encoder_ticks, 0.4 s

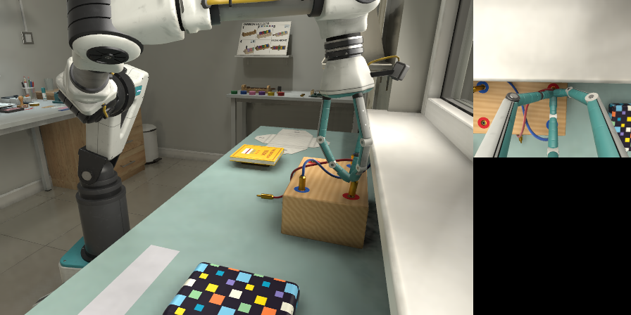R joints -30 129 51 66 -70 86 -40, 734 -418 128, 16 -4 -99, -67 -74 -8, 0, tips 0 -2 200, 5 4 199, -4 5 201. Torso joints 109. Base. Camera 581 -968 340, -10 94 -32, 99 10 0
1712,3512,2633,2799,1254,3021,1596,0,0,-2,200,5,4,199,-4,5,201,109,0,0,2048

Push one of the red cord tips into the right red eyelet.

1707,3511,2631,2800,1252,3016,1596,18,0,-19,200,17,9,199,-17,10,199,108,0,0,2048
